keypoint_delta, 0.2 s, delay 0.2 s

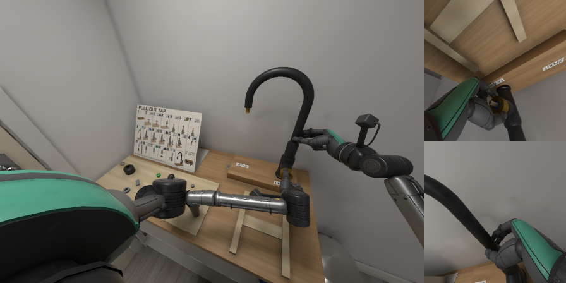R 294 306 418, -68 40 61, 66 -1 75, 19, tips 23 31 123, 23 66 125, 6 64 125, -10 43 56, -22 42 51. L 261 439 359, 38 0 93, -15 -99 6, 21, tips 21 -22 124, 14 -72 125, 6 -45 63, -10 -43 56, -22 -42 51. Base. Head 32 31. Camera 1340, -3 59 81, 100 5 0

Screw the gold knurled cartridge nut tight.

R499501501510499511491499489t504535483i497482494m500484493r500500500l500500500 L500500501506517498493486503t492473492i505529490m500500500r499500500l501501500 B500500500
